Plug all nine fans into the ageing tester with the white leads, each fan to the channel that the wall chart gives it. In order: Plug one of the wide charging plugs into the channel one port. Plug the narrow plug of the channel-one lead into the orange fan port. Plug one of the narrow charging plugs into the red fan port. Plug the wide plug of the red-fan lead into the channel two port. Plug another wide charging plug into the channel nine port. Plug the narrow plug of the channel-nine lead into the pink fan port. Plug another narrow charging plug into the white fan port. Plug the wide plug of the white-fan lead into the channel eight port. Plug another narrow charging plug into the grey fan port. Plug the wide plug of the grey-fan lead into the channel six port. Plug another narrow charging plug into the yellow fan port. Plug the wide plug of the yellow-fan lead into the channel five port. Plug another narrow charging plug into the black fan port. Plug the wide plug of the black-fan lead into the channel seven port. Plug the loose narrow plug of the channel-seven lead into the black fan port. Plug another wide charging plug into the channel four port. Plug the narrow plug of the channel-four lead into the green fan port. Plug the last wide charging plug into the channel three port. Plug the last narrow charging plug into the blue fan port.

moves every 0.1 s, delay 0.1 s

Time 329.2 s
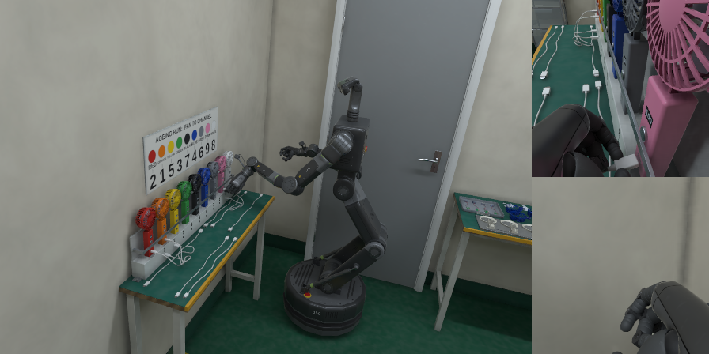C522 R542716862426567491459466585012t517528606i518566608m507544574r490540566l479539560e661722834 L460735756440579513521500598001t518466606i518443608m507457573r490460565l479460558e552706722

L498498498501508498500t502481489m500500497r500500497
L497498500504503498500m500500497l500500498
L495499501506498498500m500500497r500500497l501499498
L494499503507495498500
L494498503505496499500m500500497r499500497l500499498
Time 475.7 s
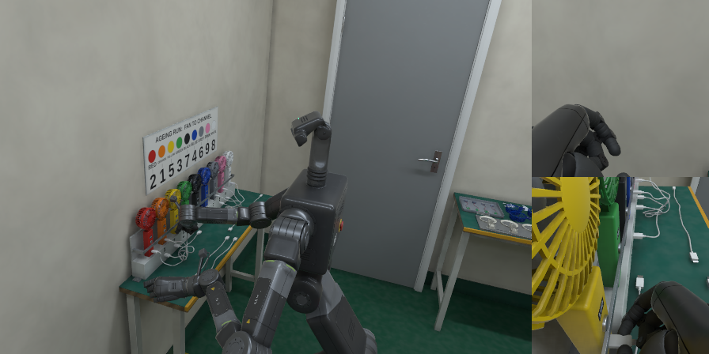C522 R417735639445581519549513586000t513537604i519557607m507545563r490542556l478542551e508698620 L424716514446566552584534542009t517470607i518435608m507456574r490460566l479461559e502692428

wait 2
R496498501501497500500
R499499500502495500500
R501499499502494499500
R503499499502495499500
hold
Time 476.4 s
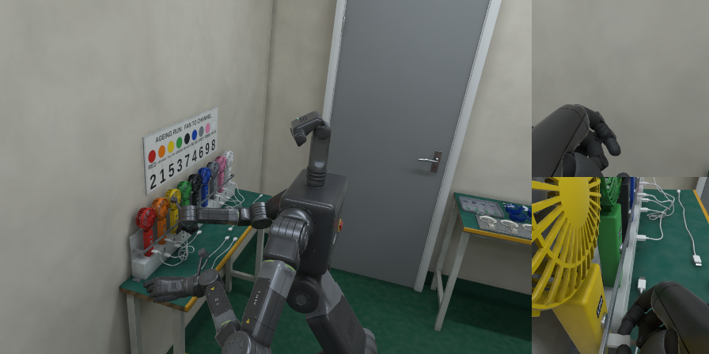C522 R418735638444581518545511589000t514537605i519557608m507545563r490542556l478542551e510699621 L424716514447567552584534542009t517470607i518435608m507456574r490460566l479461559e502692428

R500499500501498500500
hold
hold
hold
Rt504514493i503485491
Rt501505498i501494498
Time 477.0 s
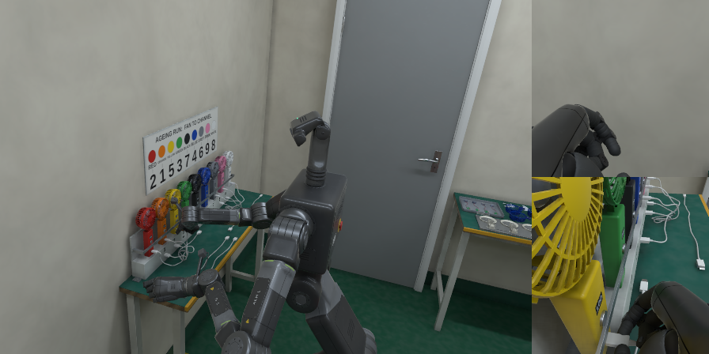C522 R418735638444581518542509590000t515536605i519557608m507545563r490542556l478542551e511699622 L424716514447567552584534542009t517470607i518435608m507456574r490460566l479461559e502692428

Rt500499500i499500500
Rt500499500i499501500
Rt500498500i500501499
R500500501t500497501i500501499
Rt501494501i500505499m500499502r500499501l500499501
Rt502495501i499506499m500499505r500497503l501497503
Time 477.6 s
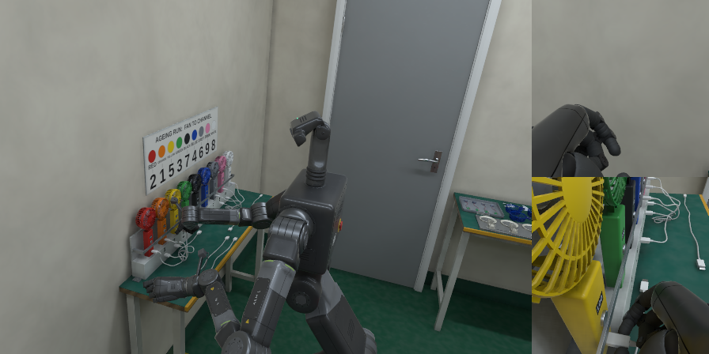C522 R418735638444581518542509590004t514533606i518559608m507545563r490542556l478542551e511699622 L424716514447567552584534542009t517470607i518435608m507456574r490460566l479461559e502692428

Rt502498500m500498507r500498506l500498505
Rt502500500i500501500m499499507
R502499500m499500506r500500503l500500502
R506497499501498500500r500500502l500501503
R512494497503496499500r500500502 L500499500
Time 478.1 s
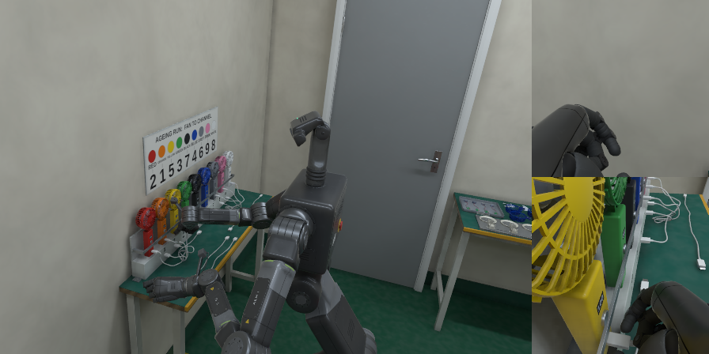C522 R418735638444581518542509590009t517529606i518565607m506543572r490540562l478539556e511699622 L424716514447567552584534542009t517470607i518435608m507456574r490460566l479461559e502692428

R521491495506494499500m500500501r500500502 L498500495500498499500
R527489493507491498500r500500502l501500501 L494501487501495498500
R529488493505488498500r500500502 L487504475502490496500
R528488493502485498500l500499501e529505526 L481506464503486494500e499489493
R529489492500482497500l500499501 L477508456503484493500e498487492
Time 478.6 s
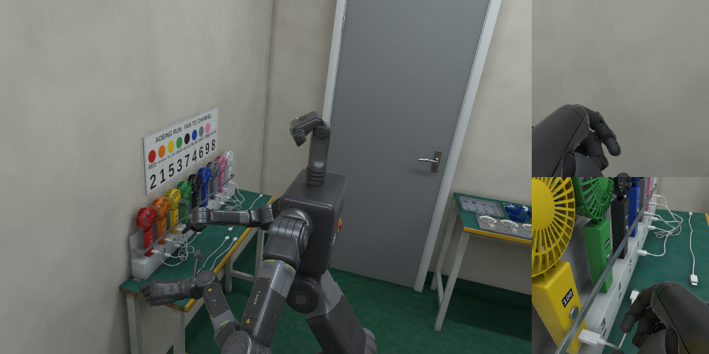C522 R428730635444581517530501595009t517529606i518565608m506543574r490540565l479540559e520704628 L421717509445567549582531549009t517470607i518435608m507456574r490460566l479461559e503691427

R530489492500481497500 L475508454503483493500e497488493
R531488494500480497500 L474509452504482492500e496491495
R530488498500481498500 L474508453504483492500e495492496
R528489501503483502500 L474507453503483493500e494494498
R525491503507485507500 L474507453503482493500e492496501
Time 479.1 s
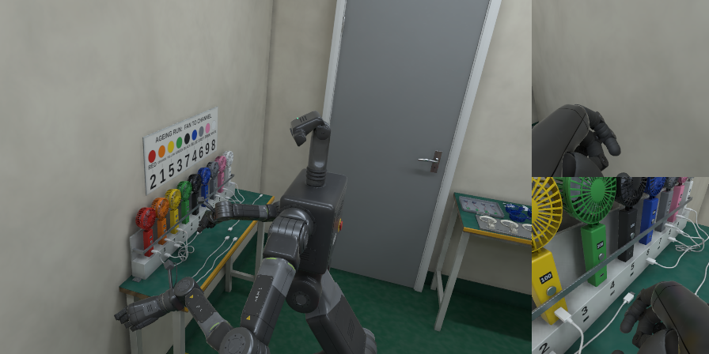C522 R443724631444583500498499600009t517529606i518565608m506543574r490540566l479539559e537703643 L408722485442572538567517572009t517470607i518435608m507456574r490460566l479461559e501685423

R524492504509485509500 L474508453503482492500e491498503
R525492505509485510500 L474508453503483492500e489500505
R525492506509486510500 L475508455503483493500e488502506
R525492507509486510500 L477507459503484493500e487503508
R524491508509486509500 L483505469502488495500e489503508
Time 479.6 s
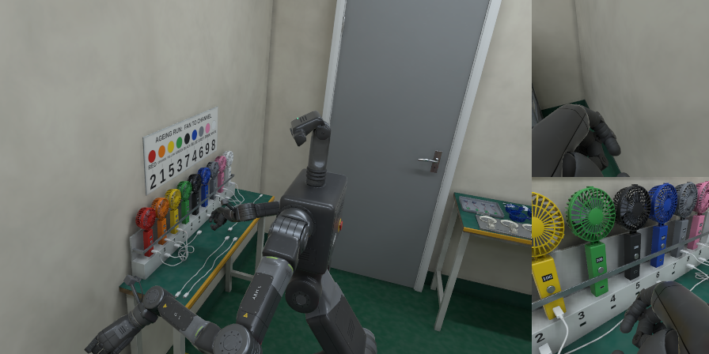C522 R455720632434575495473482595009t517529606i518565608m506543574r490540566l479539559e558697655 L394727460442578525544505590009t517470607i518435608m507456574r490460566l479461559e496684425

R522492507508487508500 L489503480501492497500e492502506
R517494505506490507500 L495501491500496498500
R511496503504494505500
R505498502502497502500
hold
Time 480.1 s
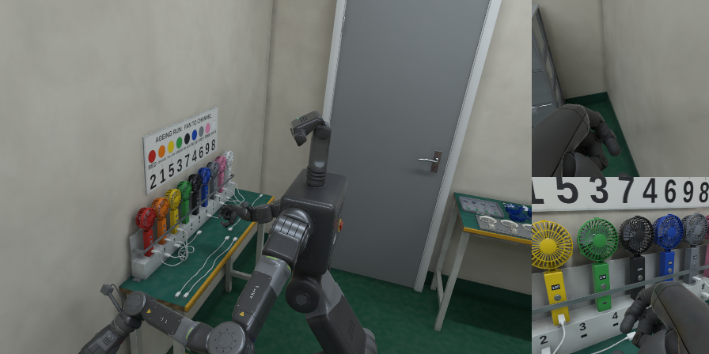C522 R464716635426567491459466585009t517529606i518565608m506543574r490540566l479539559e573685663 L389728451444581519533500595009t517470607i518435608m507456574r490460566l479461559e493685427

hold
hold
hold
B500498500
B500494500
L500499501 B500487500
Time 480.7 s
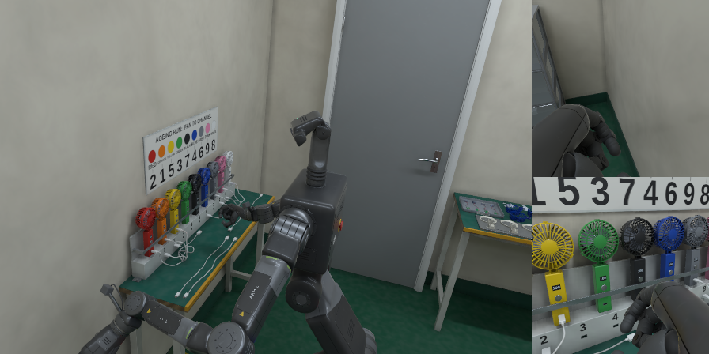C522 R465716635426567491459466584009t517529606i518565608m506543574r490540566l479539559e574685664 L389729451444581519533500595009t517470607i518435608m507456574r490460566l479461559e493685427

B500479500
B500471500
B500465500
B500459501
B500454501
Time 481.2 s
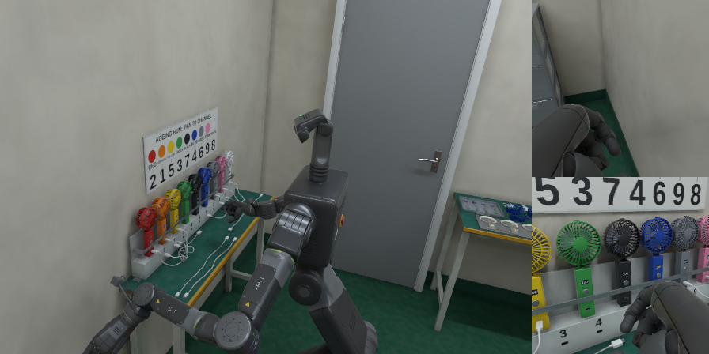C522 R469716647426567491459466584009t517529606i518565608m506543574r490540566l479539559e578684676 L393729463444581519533500595009t517470607i518435608m507456574r490460566l479461559e497685439

B500449500
B500444500
B500439501
B500436501
B500434500
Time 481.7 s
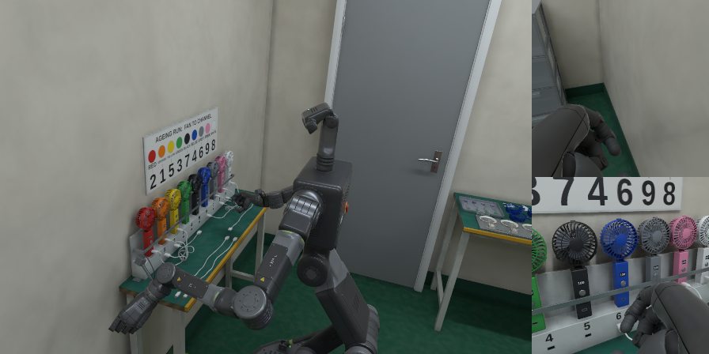C522 R478716673426567491458466584009t517529606i518565608m506543574r490540566l479539559e587685703 L403729489444581519532500595009t517470607i518435608m507456574r490460566l479461559e507685466

B500433500
B500433501
B500432501
B500433500
B500434500
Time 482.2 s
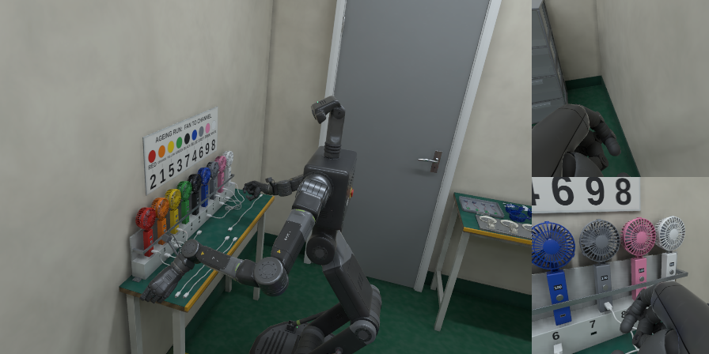C522 R490716708426567490458466584009t517529606i518565608m506543574r490540566l479539559e599685738 L415729524444581519532500595009t517470607i518435608m507456574r490460566l479461559e519685501

B500436501
B501438501
B501442500
B500446500
B500451500
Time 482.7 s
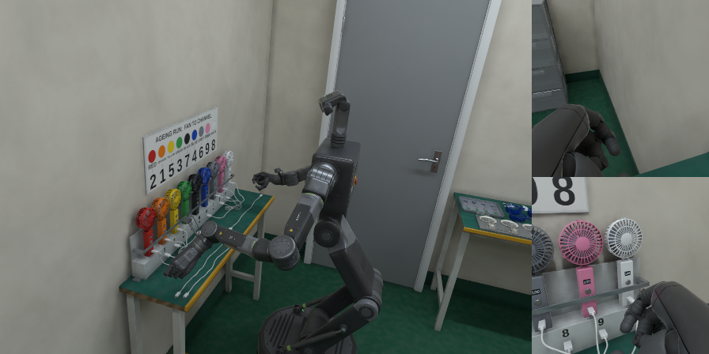C522 R501716741426566490458466584009t517529606i518565608m506543574r490540566l479539559e610685771 L426728557444580519532501595009t517470607i518435608m507456574r490460566l479461559e530685534

B500457500
B500463500
B500469501
B500477501
B500484500
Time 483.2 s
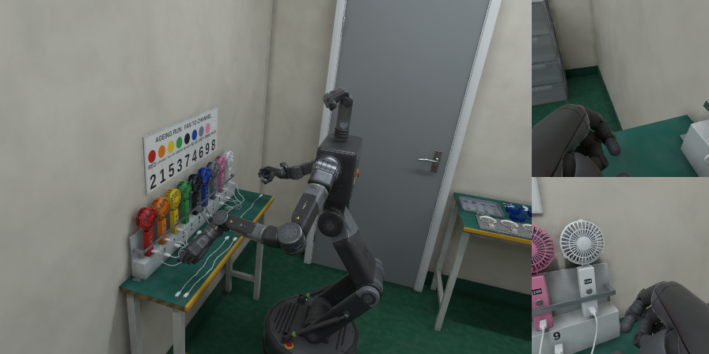C522 R509716764426566490458466584009t517529606i518565608m506543574r490540566l479539559e618685794 L434728580444581518532501595009t517470607i518435608m507456574r490460566l479461559e538685557

B500491500
hold
hold
hold
hold
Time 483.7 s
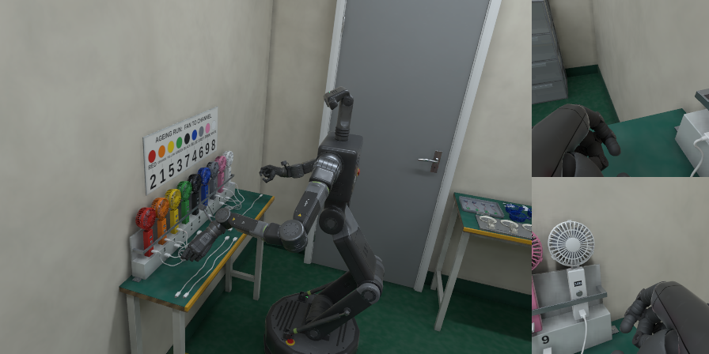C522 R509716767426566490458466584009t517529606i518565608m506543574r490540566l479539559e618685797 L435729582444581519532500595009t517470607i518435608m507456574r490460566l479461559e539685559

hold
L496497502
L490496503
L481493504
L473491506
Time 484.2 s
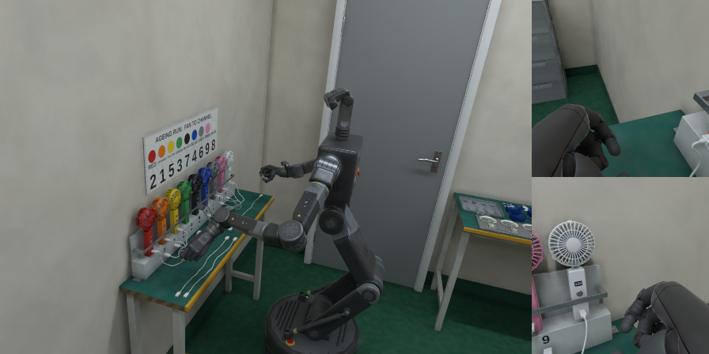C522 R510716767426567490458466584009t517529606i518565608m506543574r490540566l479539559e618685797 L433728582444580519532500595009t517470607i518435608m507456574r490460566l479461559e538686560

L468489507
L470489507
L477491505
L485494503
L493497502
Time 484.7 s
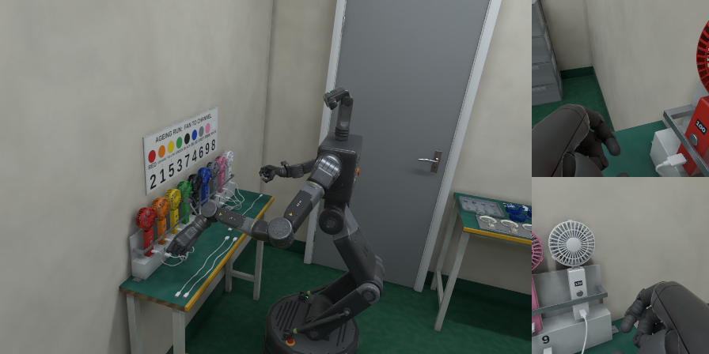C522 R509716767426567490458466584009t517529606i518565608m506543574r490540566l479539559e618685797 L420724585444581519532500595009t517470607i518435608m507456574r490460566l479461559e528688570

hold
hold
hold
L495502502500501500500
L489506504
L481510507
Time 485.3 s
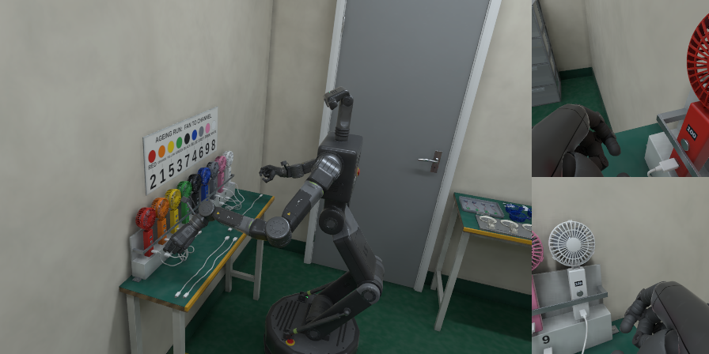C522 R509716767426567490458466584009t517529606i518565608m506543574r490540566l479539559e618685797 L417723586444581519532500595009t517470607i518435608m507456574r490460566l479461559e526689572

L476512509
L478512508e482501521
L484509506e487499516
L490506503500499501500e490500512
L494505503
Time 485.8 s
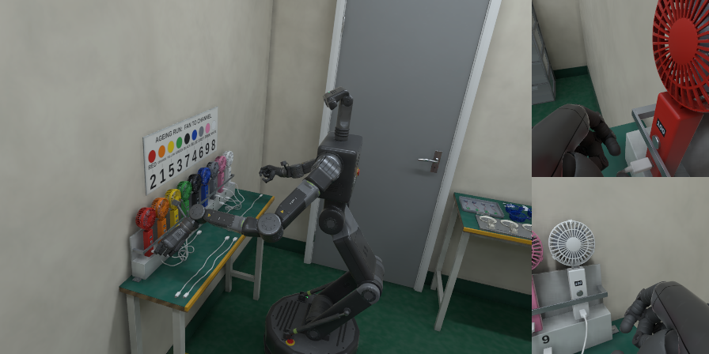C522 R509716767426567490458466584009t517529606i518565608m506543574r490540566l479539559e618685797 L407729589444581519533500594009t517470607i518435608m507456574r490460566l479461559e518690581

L495507503500498500500
L494507502
L494506503
L496506502500499500500
L498503501
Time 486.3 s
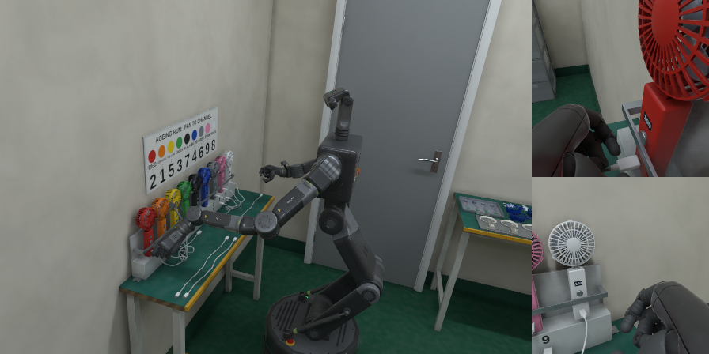C522 R509716767426567490458466584009t517529606i518565608m506543574r490540566l479539559e618685797 L404733590444581518531500595009t517470607i518435608m507456574r490460566l479461559e515690586

hold
Lm499500501
hold
hold
L500500500499498499500t500495500i500505500
L500500500499496497500
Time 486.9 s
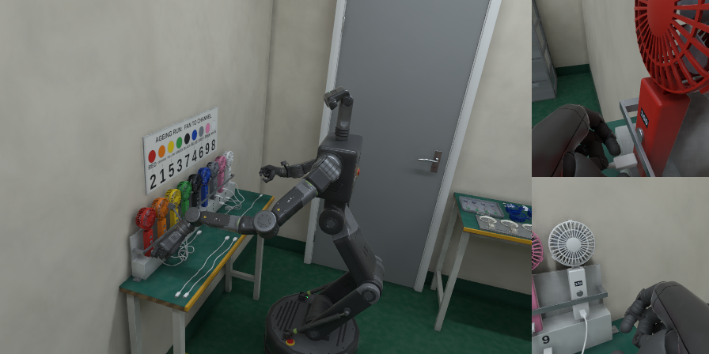C522 R509716767426567490458466584009t517529606i518565608m506543574r490540566l479539559e618685797 L403734590444581517529500596008t517469607i518436608m506457574r490460566l479461559e514690588

L500499500499496497500i500505500
Li500505500
Li500505500
Lt501500498i501504498
L500500500501502502500t501490494i502511493m500500497r500499498l500499498
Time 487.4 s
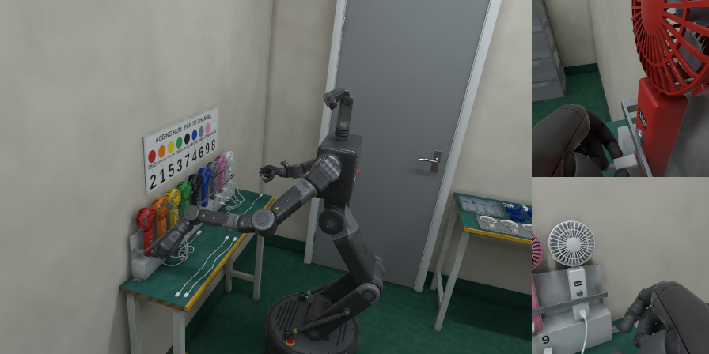C522 R509716767426567490458466584009t517529606i518565608m506543574r490540566l479539559e618685797 L403734590445582514526500597002t517466607i518441609m506457574r490460566l479461559e513690590

L499501500502504503500t503483490i504517489r500500497l501500497
L498501500504502502500t503481489i504518488m501500497r500500497l501500497
L497499501506498500500i504518489m501500497r500500497l501500497
L495498502507496498500m500500497r500500497
L494498503507496498500m500500497r500500497l500500498
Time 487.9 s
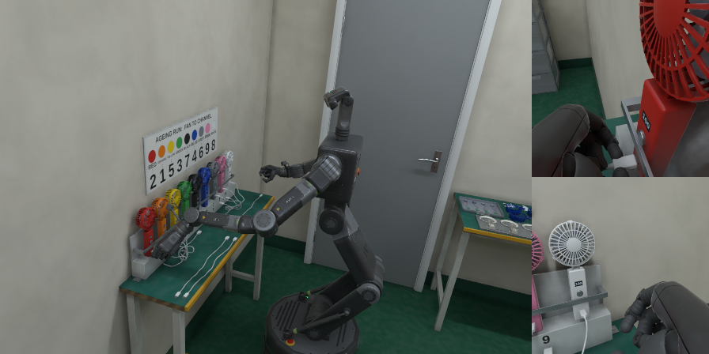C522 R510716766426567490458466584009t517529606i518565608m506543574r490540566l479539559e618685797 L403735590444580520527495596000t517465605i518443608m507457570r490460562l479461556e514690589

L494498503505497499500t504482490m500500497r500500497l500500498
hold
Li504518488m500500497r500499497l500499498
hold
hold
L496498503500499499500m500499498r500499499l500499499
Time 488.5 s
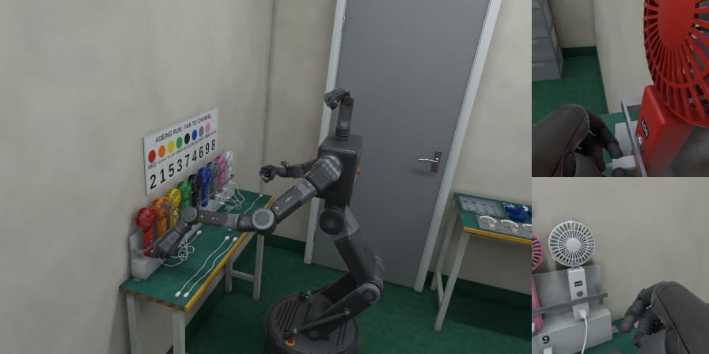C522 R510716767426566490458466584009t517529606i518565608m506543574r490540566l479539559e618685797 L402735590445580522523489597000t515464605i518443608m507456565r490459557l479460552e512689591

L495498504500498499500
L493497504499497499500
L493497504499496499500r499499499l500499499
hold
hold
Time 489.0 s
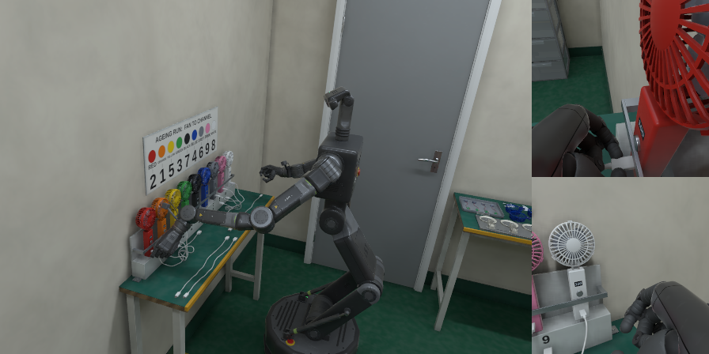C522 R510716767426566490458466584009t517529606i518565608m506543574r490540566l479539559e618685797 L402734591445581519519489598000t514464605i518443608m507455563r490458556l478459551e510688593

hold
L496498502499503501500
L498499501498505501500
L501499500498505501500
L503499500498505500500
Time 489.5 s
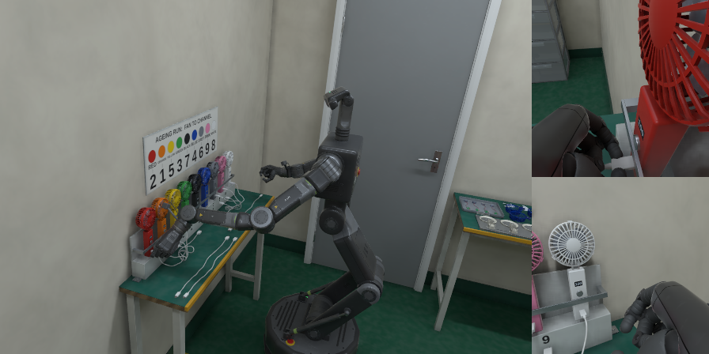C522 R510716767426566490458466584009t517529606i518565608m506543574r490540566l479539559e618685797 L402734591445581519521491597000t515464605i518443608m507455563r490458556l478458551e511689592

L502499501
L500499502
hold
hold
hold
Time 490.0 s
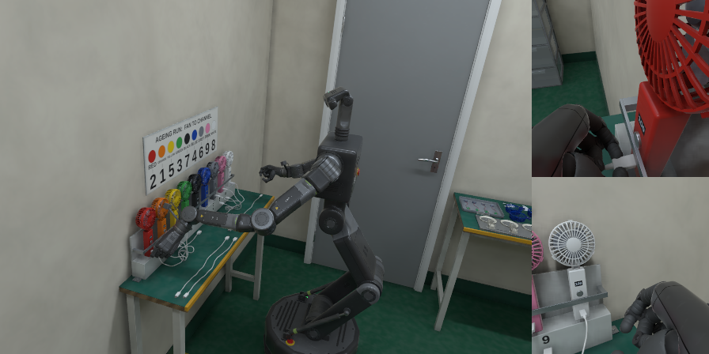C522 R509716767426567490458466584009t517529606i518565608m506543574r490540566l479539559e618685797 L402735590446582520525492597000t517464606i519443607m507455563r490458556l478458551e512689591

Lt502490495i502509495
Lt499500500i500501500
Lt500501500i500499500
Lt500502500
L500499501t501503501i500499500
Lt501503500i500498499
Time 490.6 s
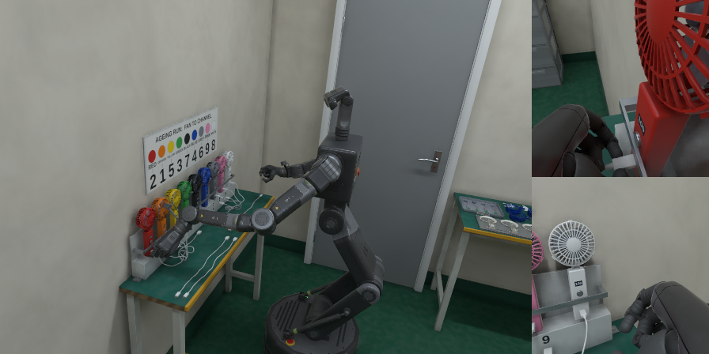C522 R509716767426567490458466584009t517529606i518565608m506543574r490540566l479539559e618685797 L402734591446582520525492597003t516466606i518441608m507455563r490458556l478458551e512689591

Lt500508500i498491499m500501504r500500503l500502503
Lt500506501i498490499m500500506r500501504l500501503
Lt500504500i499493500m500500507r500502508l501502506
Li500498500m500500506l501501503
L504498498499501501500i500501501m500501505
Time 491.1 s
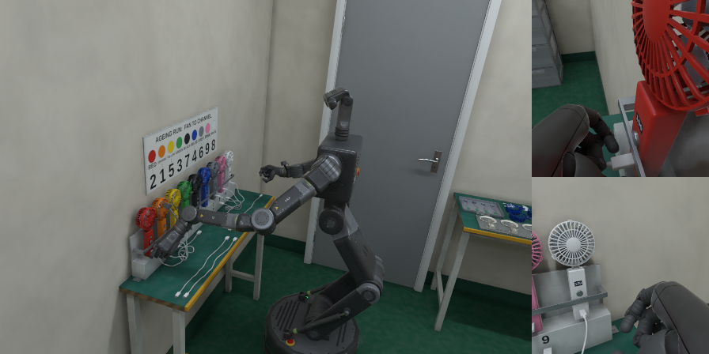C522 R509716767426567490458466584009t517529606i518565608m506543574r490540566l479539559e618685797 L402735591446582520525492597015t517474607i517431607m507456569r490459561l478460554e512689591

L510495496498503502500r500500502l500500502
L518491493496504503500r500500502
L524488491495506503500e524502466
L528487490495509502500l501500502e527496460
L528488490497514500500
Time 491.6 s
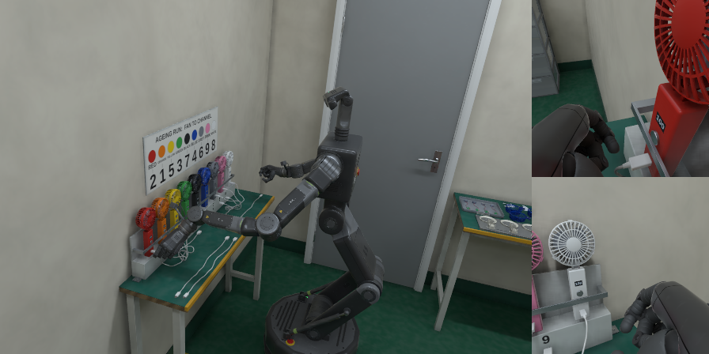C522 R509716767426567490458466584009t517529606i518565608m506543574r490540566l479539559e618685797 L408732588444581519530498595015t517474606i517432608m507457574r490460566l478460558e519691582

L528488491499518498500m500500501
L528488492499520497500
L527488497498520497500
L525490504498521497500
L523493514498521497500
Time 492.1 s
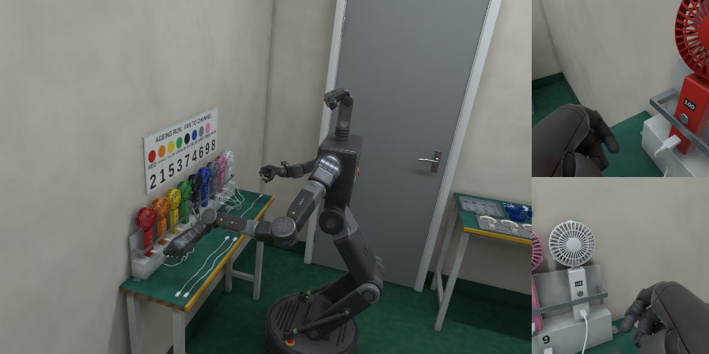C522 R509716766426567490458466584009t517529606i518565608m506543574r490540566l479539559e618685797 L422726585453583531556501583014t517474606i517432608m507457574r490460566l479460559e532682562

L520497524497520497500
L517501534496520497500
L515502541495520497500
L514502544495520497500
L514503546495520497500e492501505
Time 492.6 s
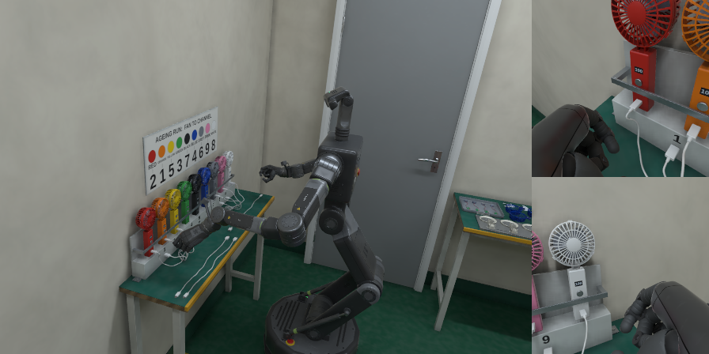C522 R510716767426567490458466584009t517529606i518565608m506543574r490540566l479539559e618685797 L433725598470587539581502558014t517474606i517432608m507457574r490460566l479460559e536675555

L513504545496520497500
L513504545496520497500
L514503546496520497500
L514503546495520497500
L514504545495520497500
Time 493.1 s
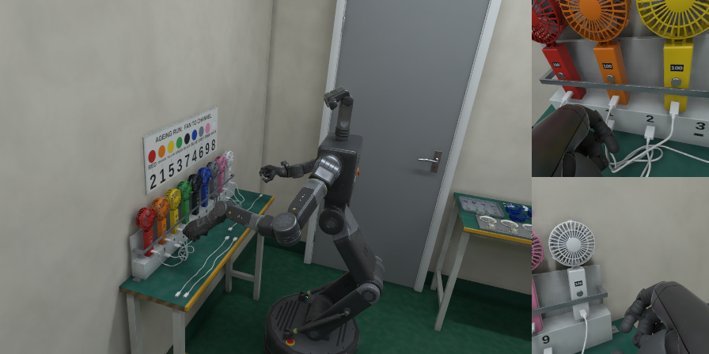C522 R509716767426567490458466584009t517529606i518565608m506543574r490540566l479539559e618685797 L441728623490592538597501523014t517474606i517432608m507457574r490460566l479460559e531679560

L514504545495520497500
L514503545496520498500
L513503545496520498500
L513503544496519497500
L513503543495519497500
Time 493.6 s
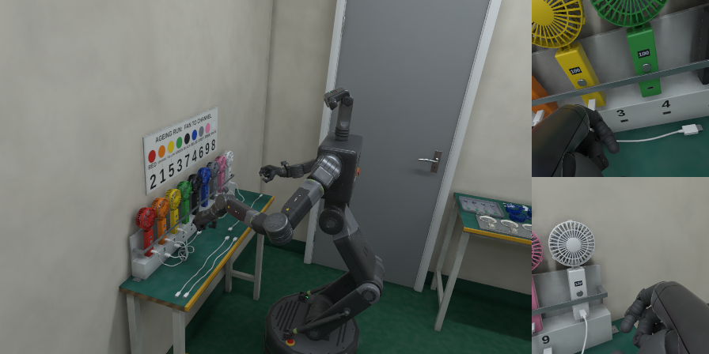C522 R509716767426567490458466584009t517529606i518565608m506543574r490540566l479539559e618685797 L448730643505595532600498492014t517474606i517432608m507457574r490460566l479460559e525683568

L511503536496516498500e484503520
L508502526497512499500
L505500514499506499500
L503500506
hold
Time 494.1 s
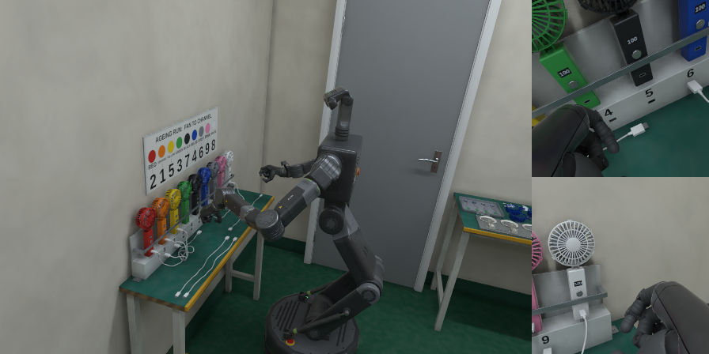C522 R509716767426567490458466584009t517529606i518565608m506543574r490540566l479539559e618685796 L454732659515596524595493468014t517474606i517432608m507457574r490460566l479460559e518685577

L500499500500500500500
hold
L499500500t500503501i500498500
L495504501t499508501i499492500
L490509503t498513505i498487505
L482516506t497515512i498484513
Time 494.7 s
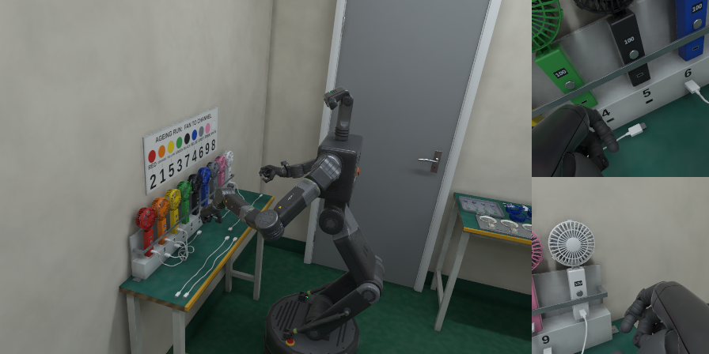C522 R509716767426567490458466584009t517529606i518565608m506543574r490540566l479539559e618685796 L453732659515596524594493468019t517477607i517429608m507457574r490460566l479460559e518685578

L476521508t499515515i499486515
L479520508t500517512i500485511
L485514505t503514506i500487504
L493506502t502509502
L498501500t499504500
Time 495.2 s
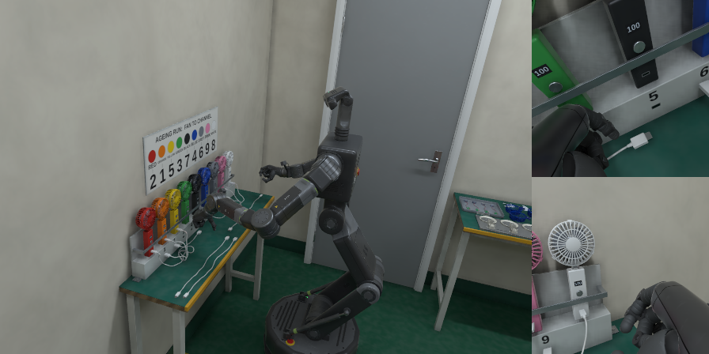C522 R509716767426567490458466584009t517529606i518565608m506543574r490540566l479539559e618685796 L444741662516596524594492468058t516502624i515402625m507457574r490460566l479460559e514689587

Lt498502500
hold
Lt500501500
L501502502
L503506505
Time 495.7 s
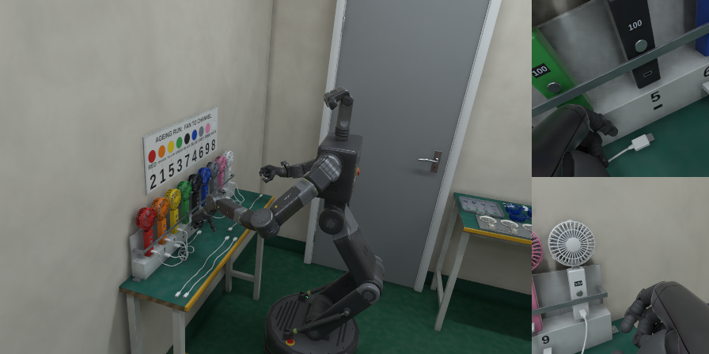C522 R509716767426567490458466584009t517529606i518565608m506543574r490540566l479539559e618685796 L443742663515596524594493468064t515507624i515399625m507457574r490460566l479460559e514689587

L504512509
L505517511
L505518510
L504517505
L507512500
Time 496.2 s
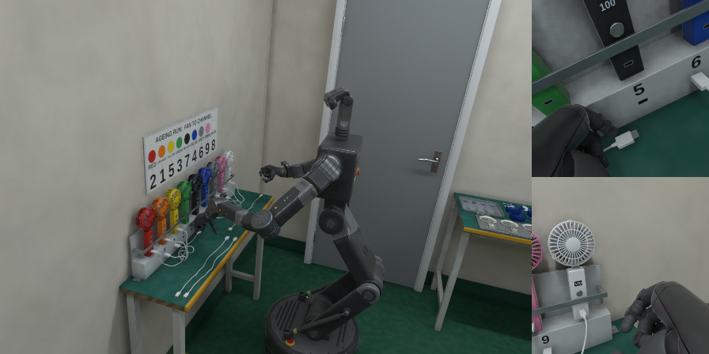C522 R509716767426567490458466584009t517529606i518565608m506543574r490540566l479539559e618685797 L445749667515596524594493468064t515507624i515399625m507457574r490460566l479460559e515692591

L516506495
L524503491
L528503490
L523498489i500506502
L515490488i500507503
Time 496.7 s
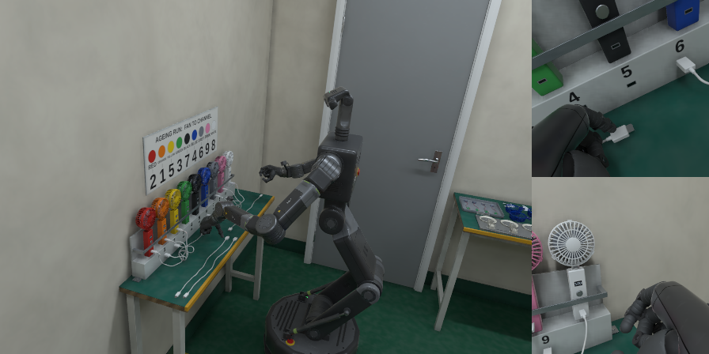C522 R509716767426567490458466584009t517529606i518565608m506543574r490540566l479539559e618685797 L453751664514596524595494468067t515507624i515394624m507457574r490460566l479460559e519694586

L506484488i500507502
L500482491i500502501
L498487494i500498499
hold
Li500497499
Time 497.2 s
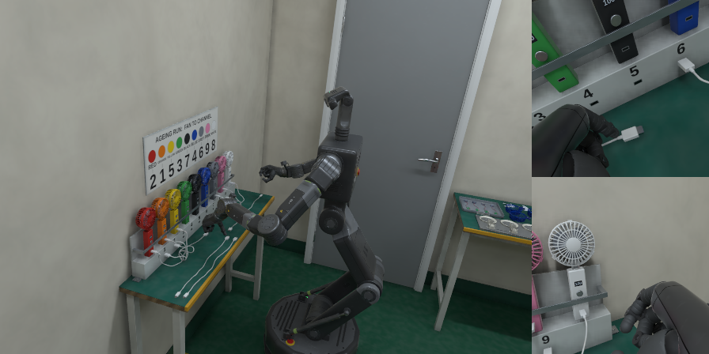C522 R509716767426567490458466584009t517529606i518565608m506543574r490540566l479539559e618685797 L456745660515596524595493468063t515507624i515401626m507457574r490460566l479460559e521691579

hold
L500499500
L499499500t500498500i500505500
L495500500500500501500t500492500i500510500
L489501501501500502500t500489499i500513495
L481503502501500503500t500490496i500513489
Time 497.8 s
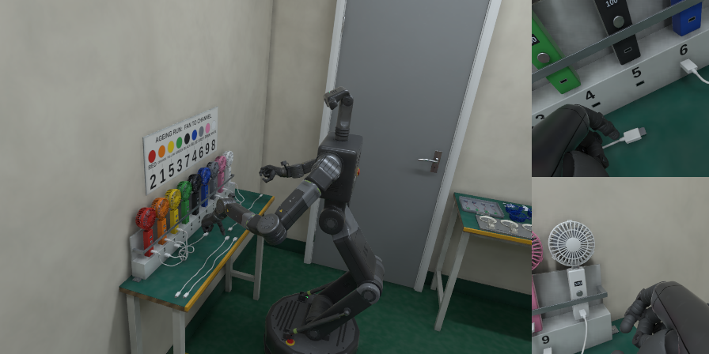C522 R509716767426567490458466584009t517529606i518565608m506543574r490540566l479539559e618685797 L454745660515596524595493468055t515502625i515407625m507457574r490460566l479460559e521691580

L475505502502500504500t500490490i501513483
L477505501501500504500t501488483i501510487
L483503500501500504500t501491486i502509494
L492500500t501489491i501509499
Lt501490497i501505500
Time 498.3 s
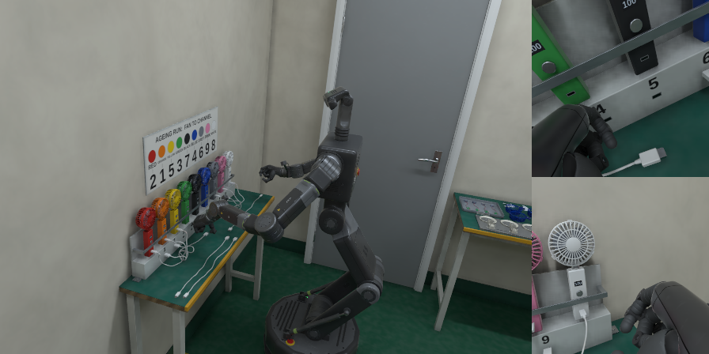C522 R509716767426567490458466584009t517529606i518565608m506543574r490540566l479539559e618685796 L444747661509596526595500468027t516484608i517427608m507457574r490460566l479460559e518692585

Lt501489499i500505500
Lt499500500i500502499m500500499
Lt500496499i501508497m500500498r500499498l500500498
Lt500502500i500502500m500499500r501500500l500501500
Lt501498500i500500501
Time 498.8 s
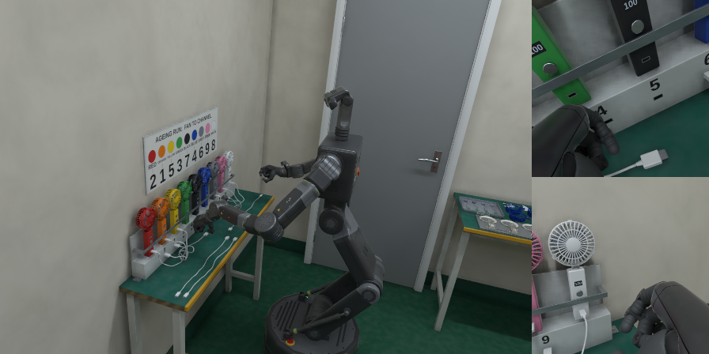C522 R509716767426567490458466584009t517529606i518565608m506543574r490540566l479539559e618685796 L444747661509596526595500468013t517474606i518436606m507457573r490460565l479460558e518692585

Lr500500501
L502498499500500499500t501502507i499495508
L505495499499500498500t500517517i497480517e498495496
L510490498499500497500t500528517i498470516
L514487498499500496500t499526510i499473508
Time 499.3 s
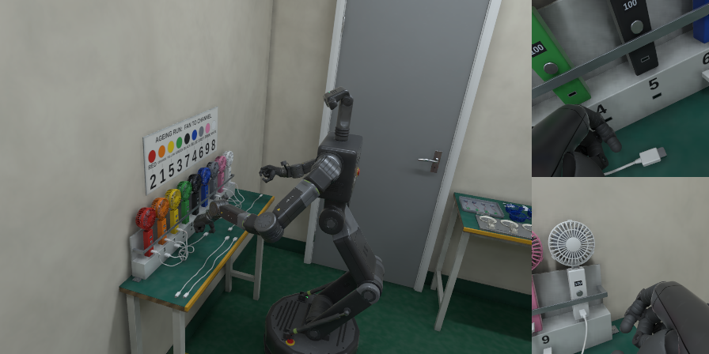C522 R509716767426567490458466584009t517529606i518565608m506543574r490540566l479539559e618685796 L445746661510596525595498468031t518484619i515420622m507456574r490460566l479461559e518691584

L513489498499500496500t498516502
L510492498499500497500t497507500
L505495499499500498500t498504500i500499500
hold
L500499500
